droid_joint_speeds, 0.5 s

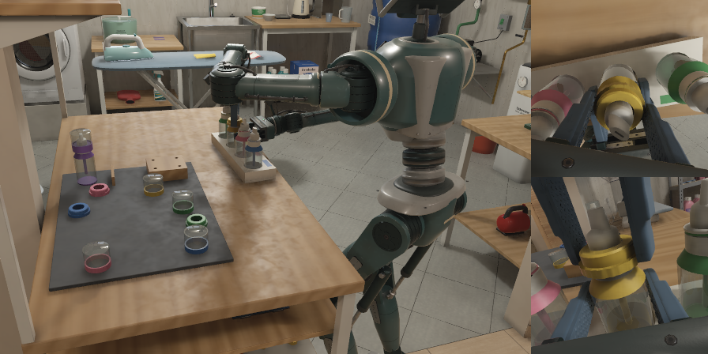R joints 50 6 -78 74 -12 2 -117, 510 213 81, 38 92 -7, 92 -39 -1, 53. L joints 87 42 -85 90 -92 92 92, 510 212 126, 1 -1 -100, 70 -72 1, 53. Torso joints 416. Base. Camera -602 1170 639, 64 -63 -44, -69 -72 3

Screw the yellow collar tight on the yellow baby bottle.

[0.00, 0.00, 0.00, 0.00, 0.00, 0.00, 0.00, 0.60, 0.00, -0.01, 0.00, -0.01, -0.01, 0.01, -1.89, 0.63, 0.000, 0.000, 0.000, 0.000]
